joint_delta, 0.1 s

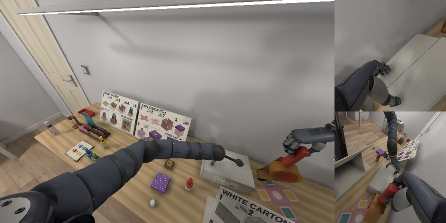R joints 80 62 -76 64 117 -95 -78, 517 -429 1138, -14 -7 -99, 10 99 -8, 16, tips 13 30 124, 19 61 125, 4 61 126, -12 50 120, -27 55 109. L joints 59 -6 -90 63 25 -62 69, 554 -158 920, 1 0 -100, -96 26 -1, 78, tips 15 0 124, 21 -94 125, 4 -92 125, -12 -95 122, -27 -96 107. Torso joints 847. Base. Camera 131 23 1570, 75 21 -63, 27 -96 0

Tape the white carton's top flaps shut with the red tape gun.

R502498500500497500503485t504535484i501479491m500487493r500500500l500500500 L494499497490499507500501t501500500i500500501m500498501r500500500l500499500 B500500500
